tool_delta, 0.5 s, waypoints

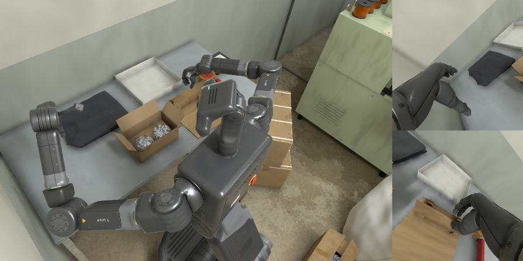R 13 1085 1188, 0 100 0, -67 0 75, 19, tips 15 30 125, 24 64 125, 6 64 126, -10 40 66, -21 39 59. L -470 841 694, -8 98 18, 50 20 -84, 96, tips 15 12 123, 21 -106 124, 4 -106 125, -13 -107 122, -28 -104 102. Base. Camera 2049, 4 78 62, 100 -5 0

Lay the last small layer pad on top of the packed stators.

R500501533500500500499t500501500i501500501m500500500r500500500l500500500 L500500500 B500500500
